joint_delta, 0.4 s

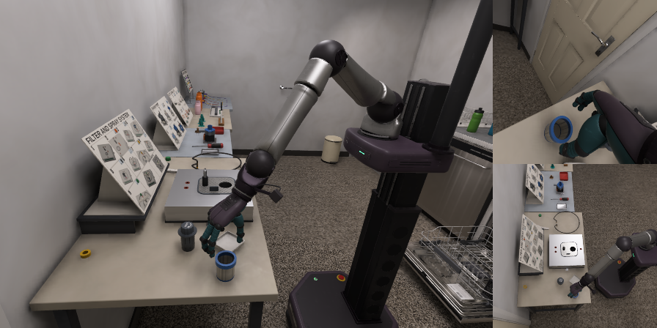R joints -24 65 8 75 -45 5 38, 630 331 111, -1 0 -100, 86 50 -1, 76, tips 15 1 125, 24 92 125, 6 92 126, -10 40 66, -21 40 59. Torso joints 883. Base. Camera 653 884 589, -11 -91 -40, -99 9 6

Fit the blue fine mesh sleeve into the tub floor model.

R460541437487520452529500t500500500i500500500m500500500r500500500l500500500 B500500500
